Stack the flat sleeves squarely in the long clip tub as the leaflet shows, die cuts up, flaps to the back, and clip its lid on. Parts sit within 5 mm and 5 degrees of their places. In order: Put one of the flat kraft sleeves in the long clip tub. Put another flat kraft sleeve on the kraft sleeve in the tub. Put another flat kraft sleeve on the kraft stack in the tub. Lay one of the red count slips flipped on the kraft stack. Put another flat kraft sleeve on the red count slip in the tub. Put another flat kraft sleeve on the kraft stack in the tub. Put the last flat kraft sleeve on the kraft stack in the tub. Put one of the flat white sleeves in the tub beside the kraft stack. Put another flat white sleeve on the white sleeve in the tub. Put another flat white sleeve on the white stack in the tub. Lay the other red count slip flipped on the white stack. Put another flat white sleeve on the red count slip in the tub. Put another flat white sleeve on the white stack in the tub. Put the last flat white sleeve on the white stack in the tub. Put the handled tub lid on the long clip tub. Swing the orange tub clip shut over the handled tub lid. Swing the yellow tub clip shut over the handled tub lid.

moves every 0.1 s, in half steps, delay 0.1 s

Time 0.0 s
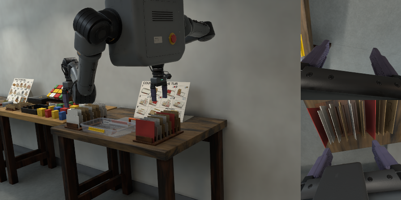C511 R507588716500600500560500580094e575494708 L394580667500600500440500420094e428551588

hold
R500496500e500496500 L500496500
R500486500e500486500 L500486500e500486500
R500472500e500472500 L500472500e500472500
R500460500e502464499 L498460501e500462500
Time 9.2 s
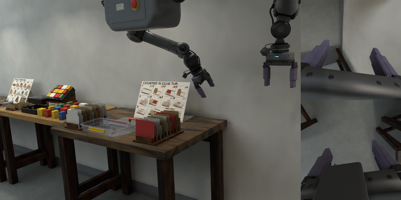C511 R626553567500600500569500428094e607459502 L573583719542588522561455565094e478488723

L301550545474490544500e445458524
L320532532476486539500e453466517
L348518522479486531500e458468513
L377508513482488526500e469476509
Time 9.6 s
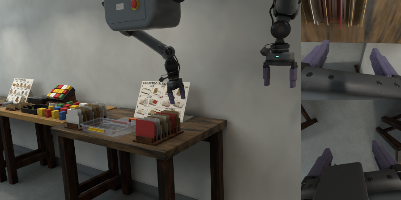C511 R626553567500600500569500428094e607459502 L530595729511599505566489574094e465479729

L413502507488490519500e479480506
L450500503493492511500
L478500499
L496500500499500503500
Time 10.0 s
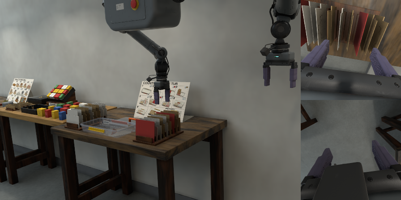C511 R626553567500600500569500428094e607459502 L510596731497600496561505579094e459474730

hold
hold
L500506500500500500460
L500514500500500500460
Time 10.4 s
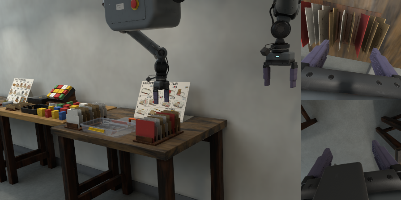C511 R626553567500600500569500428094e607459502 L509596731496600495561506579094e460475730

L499524498500500500460
L499532498
L499536496
L497536497500498500460
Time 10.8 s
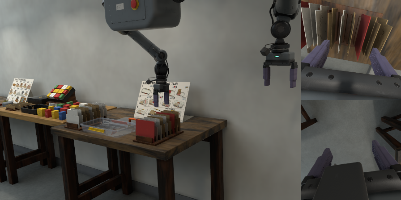C511 R626553567500600500569500428094e607459502 L509601731496600495561506579086e461478729

L499526498499498498460
L500516500499500498465
L499508503
hold
